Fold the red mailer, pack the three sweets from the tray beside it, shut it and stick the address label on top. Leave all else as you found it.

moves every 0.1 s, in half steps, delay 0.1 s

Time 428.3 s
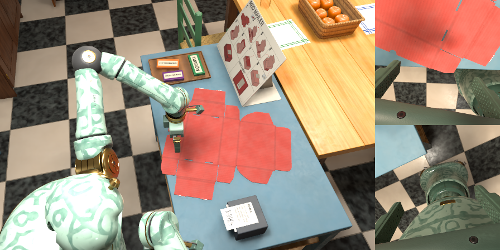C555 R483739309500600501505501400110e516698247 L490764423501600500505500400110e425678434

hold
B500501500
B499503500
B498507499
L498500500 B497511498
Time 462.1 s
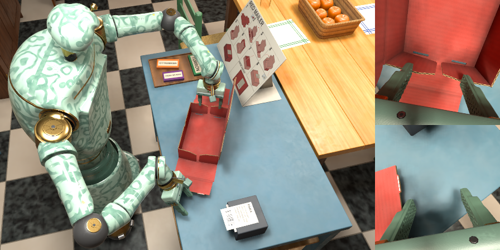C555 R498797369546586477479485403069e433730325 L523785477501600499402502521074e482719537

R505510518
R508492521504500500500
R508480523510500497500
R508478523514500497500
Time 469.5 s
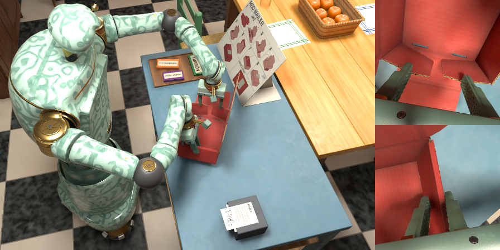C555 R507784420530593479479485403023e469726363 L524785477499600500402499522076e482719536

R500536500518498497500
R502532500511498491500
R508528499501498480500
R512526501494498474500
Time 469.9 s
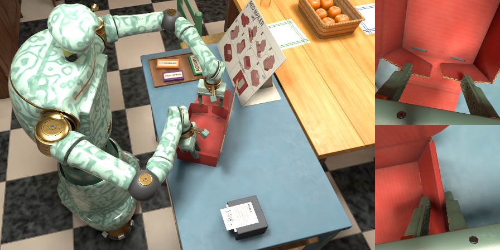C555 R508791420537592487479494402023e465733359 L524784477500600500402500522075e482719536

R514526501492498473500
R512522501494500476500
R504514502497500488500
R502506502
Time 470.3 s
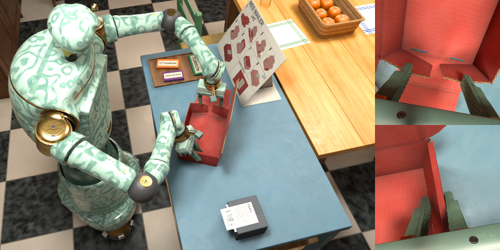C555 R510794420551584483479494403023e464737359 L523784477500600500402500522075e482719536

hold
hold
R500502500498502502494 L498514500500500502494
R500502498498504500500 L498518498500500500500
R502504496492502497500 L498522496
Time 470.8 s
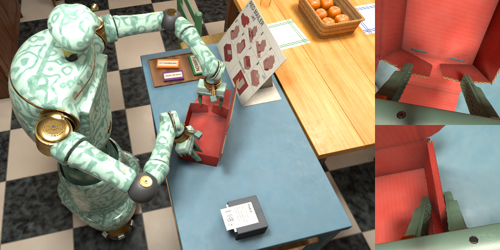C555 R510794419551584483478493403018e465737360 L523784477500600500402500522069e482719536

R503506492484500495500 L498522498498500500500
R505508492478498496500 L498522498
R505508492480498495500
R504510494488500497500
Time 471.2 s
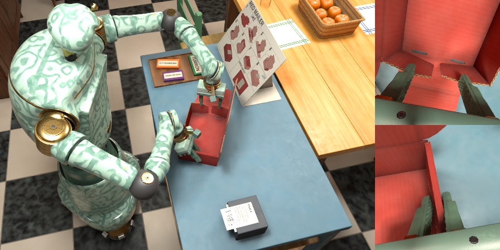C555 R510795418554580474478483404019e466738364 L524785476501600500402501522068e482719536

R504512494
hold
hold
R502508496
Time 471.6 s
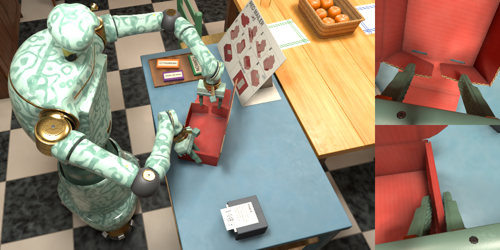C555 R510796418555578471478481404019e466738364 L524785476501600500402501522068e482719536

hold
hold
hold
hold
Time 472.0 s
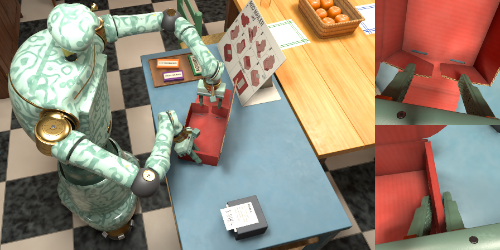C555 R510796418555578471478481404019e466738364 L524785476501600500402501522068e482719536

R502506498498502502496
R502508500 L498520498
R502516500 L498516498
R502526500496500500500 L498510498
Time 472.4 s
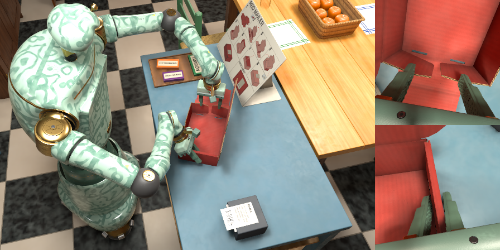C555 R510796418555578472478481404019e466739364 L524785476501600500402501522067e483719536

R502532498
R502536498 L498510500
R502534498
L498510500500498502500
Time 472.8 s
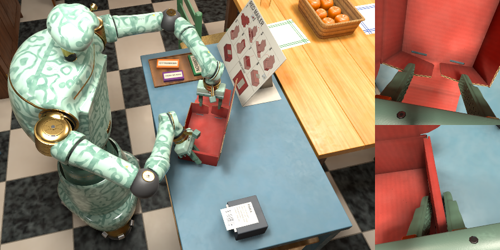C555 R510798418554579472478481404020e466740364 L523785476501600499402501522069e483720536

hold
L500510500500500502497
hold
hold
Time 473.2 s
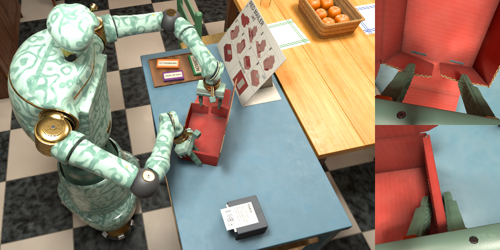C555 R510798418554579471478481404020e466740364 L523785476501600500402501522067e483720536

L500508502
hold
R504528500496500496510
hold
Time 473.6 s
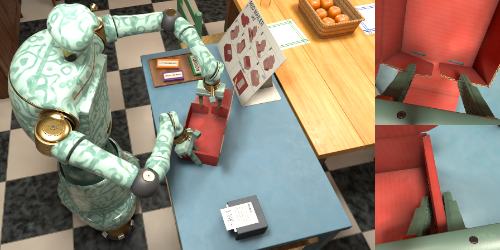C555 R510798418554579471478481404020e466740364 L523785476501600500402501522066e483720536

R504530500
R504524498
hold
R504524498496502494490
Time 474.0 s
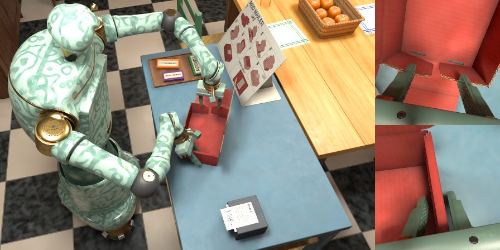C555 R510799418553580472479480404030e466740364 L523785476501600500402501522066e482720536

hold
hold
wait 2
R506522498496502494505
hold
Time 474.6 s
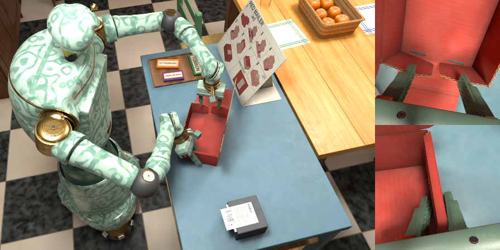C555 R510799418552580472479480404022e466740364 L523785476501600500402501522066e482720536

R506522500
hold
R506520498
R506508498
R506492498e506490506
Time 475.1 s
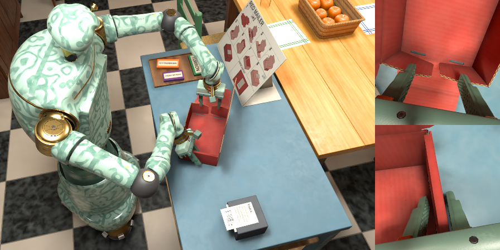C555 R510799418552580472479480404027e466740364 L523785476500600500402501522066e482720536

R506468500 L502508502500498500500
R502446504
R498430506500504504500 L500508502
R494430506501506518500
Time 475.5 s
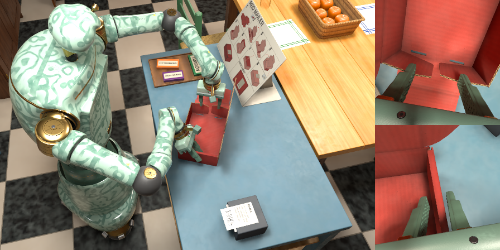C555 R510789419553580470478480405027e468733365 L523785476501600500402501522065e482719536

R485440509503510536500
R479454512506512548500
R487474509504508534500
hold
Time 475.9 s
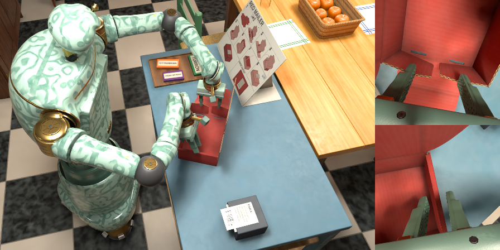C555 R507779420528591470478476405027e471723368 L523785476501600500402501522065e482719536

hold
hold
R490516505504506522472 L500508500500500500505
R483532509507510540500
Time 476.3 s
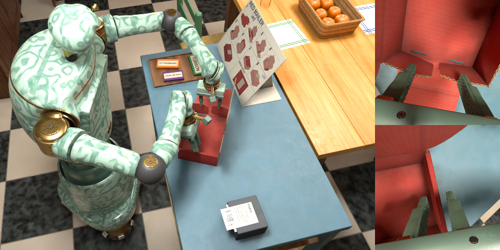C555 R506780421521593471477475406010e471723369 L523785476501600500402501522068e482719536

R487532509504508530500
R494526502 L498508500
R498522500500500502500 L498502500
R500518500 L500490504498496502500
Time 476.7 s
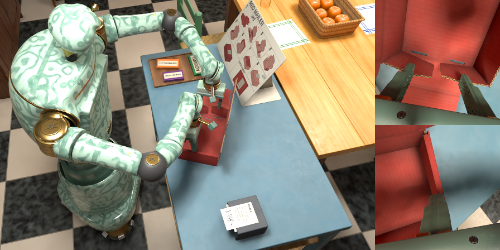C555 R504785422508596472478474406000e472726371 L523784476501600500402501522070e482719536

R500520498 L505464520496480496500
R500524498 L511448541491462489500
R500526498 L517472569483440481500
L525508590478420476500
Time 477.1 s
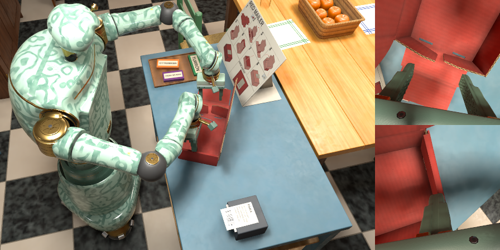C555 R504785422508595471478474406000e472726372 L525777485510599494401510494070e478715548

R500520498 L528528602476410474500
R500514498 L530528604476410474500
R500512498 L528528606476410474500
L526528604476412474500
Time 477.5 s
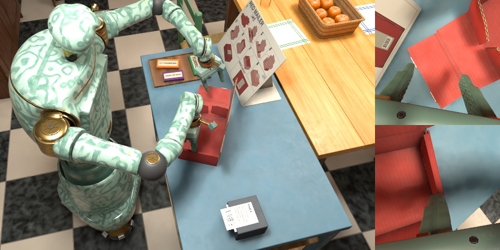C555 R504785422507595471478473406000e472725372 L532783508536593491431520430070e465720567

L521536595478420476500e453514542
L518548581482432479500
L512556549489458487500
L503556516496482494500
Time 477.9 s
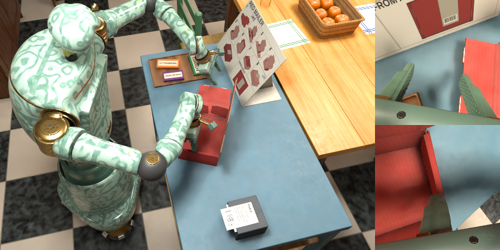C555 R504785422508596471478474406000e472725371 L536793525551586500475515404070e457724573

L498536494
L497510484500500500500
L496490478496500500500
L496480474490500503500
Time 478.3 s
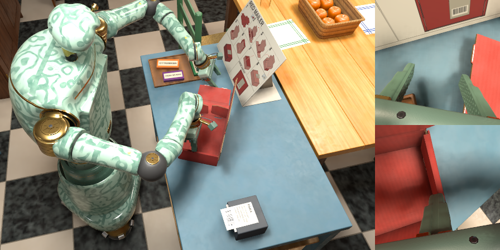C555 R504785422508596471478474406000e472725371 L535796523552585501478514404069e458726572

L496480472486502503500
L496480470484502503500
L493478464486500505500
L493472458488500505500
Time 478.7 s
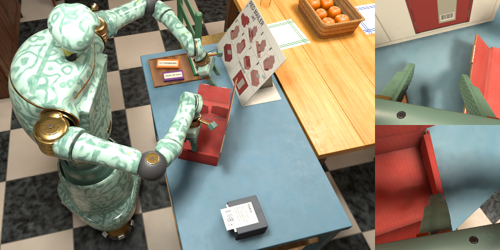C555 R504785422508595471478473406000e472725371 L534791518550586492478503403069e457724573

L490462451492502503500
L490452445
L487450435
L487452427
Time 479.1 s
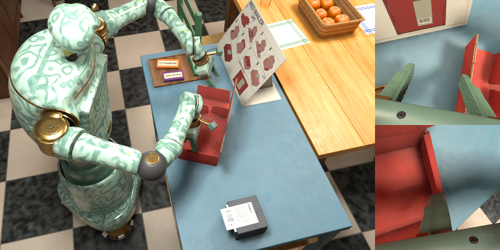C555 R504785422508596471478474406000e472725371 L531781507549586488477500403070e461722570

L484462421e539480463
L484472415e543482457
L483484411e546490448
L484498413e546498442
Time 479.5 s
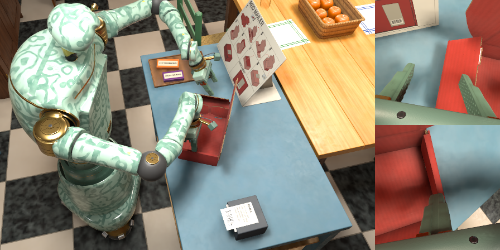C555 R504785422508596471478474406000e472725372 L527775489549586488477500403070e469718561

L484516417e542506443
L484532425
L488542447
L492546471
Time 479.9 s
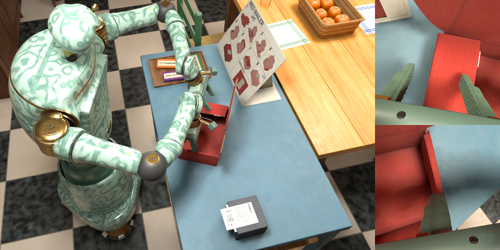C555 R504785422508596472478474406000e472725371 L524780474549586488477500403070e477721550

L497548488
L500550498
L503546510
L503538516
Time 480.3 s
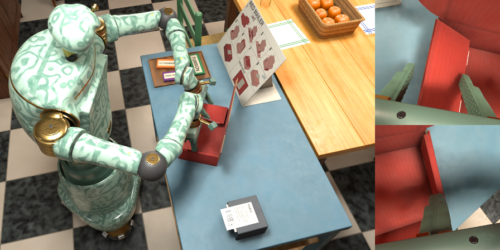C555 R504785422508596471478474406000e472725371 L524790473549586488477500403070e477727548

L503522512
hold
hold
hold
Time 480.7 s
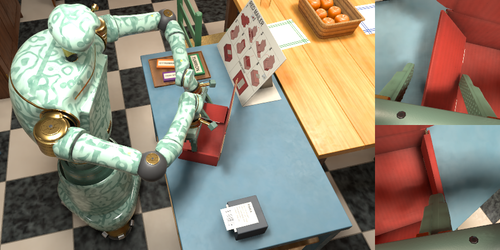C555 R504785422508596472478474406000e472725371 L524793474549586488477500403071e476729549

L504502502508500493460
L508502503513500487460
L508504505515500487460
L509504507517502487474
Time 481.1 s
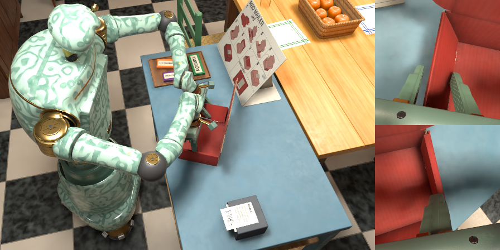C555 R505785422508596472478474406000e472726371 L525793474555583494477508403032e477730547

L511506509517502485500
L508510503517500485500
L506516504
L506522502506500498493
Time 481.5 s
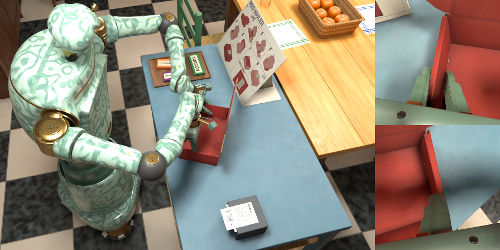C555 R505785422508596472478474406000e472726372 L526793476562578500477519405022e478731545

L504532502e503510488
L504540500
L502542498
L498538496
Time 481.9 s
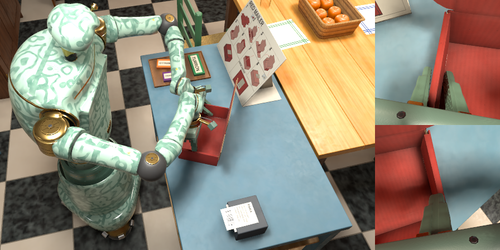C555 R505785422508595471478474406000e472726371 L527796477563578500477519405020e478732544

L498536496
hold
hold
hold
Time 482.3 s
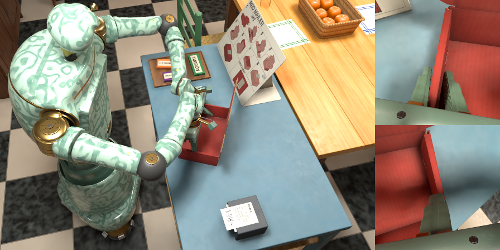C555 R505785422508595471478474406000e472726371 L526797477561579501477520405020e478732544

L502530498502500496510
L502532500
hold
hold
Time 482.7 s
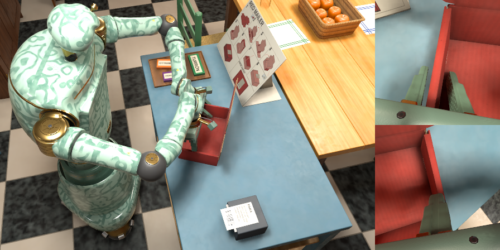C555 R505785422508596472478474406000e472726371 L526797477561580502476520405030e478732544

hold
L504526500500498494491
hold
L504526500
hold
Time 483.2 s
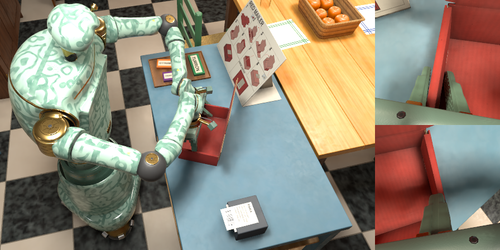C555 R505785422508596472478474406000e472726371 L526798477560580502476520405022e478732544

hold
L504514498499500492491
L506504498
L506498496
L506492498
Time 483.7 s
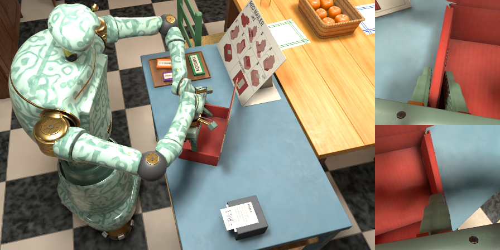C555 R504785422508596472478474406000e472726371 L526797477560580501477519405020e478732544

L502492498501502492493
hold
hold
L502508500504502496510
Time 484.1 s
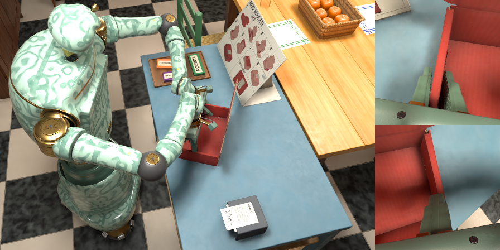C555 R504785422507596471478474406000e472725371 L527796477561579501477519405018e478731544

L502514500
L502520500
L502526500
L500530500
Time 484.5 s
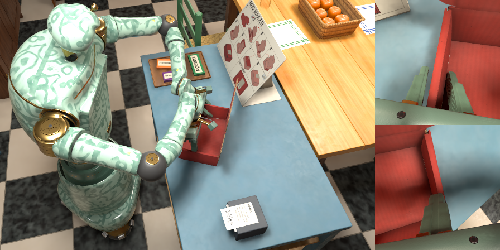C555 R504785422508596472478474406000e472726371 L527797477561579501476520405029e478732544

L502530502500498496490
L502528502500498496500
L502528502
hold
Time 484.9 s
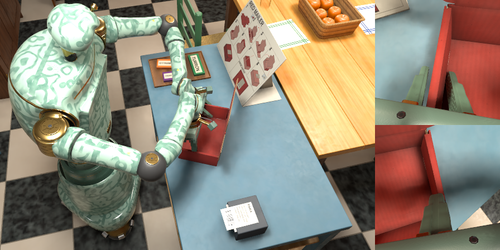C555 R504785422508596472478474406000e472726371 L526797477560580501475520405028e478732544

hold
hold
hold
L506514502501500492503
L506502502e502498496
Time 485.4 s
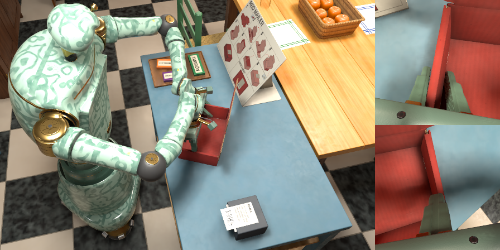C555 R504785422508596472478474406000e472726371 L526798476560580501475519405023e478732544

L506490500
L506480498
L504482498
hold
